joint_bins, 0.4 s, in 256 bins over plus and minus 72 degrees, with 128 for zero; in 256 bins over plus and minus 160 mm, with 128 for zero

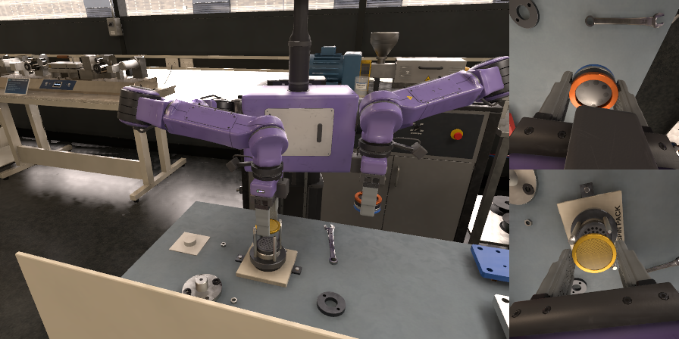R joints 113 36 75 114 -43 -99 29, 420 -83 128, 0 0 -100, -97 25 0, 57. L joints 132 48 63 123 -34 -97 -9, 397 147 171, 0 0 -100, -97 25 0, 59. Torso joints 721. Base. Camera 1064 -57 557, -91 -7 -41, -7 100 -2

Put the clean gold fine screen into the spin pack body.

122 128 126 129 120 132 128 129 128 128 128 128 128 128 128 132 127 128 128 128
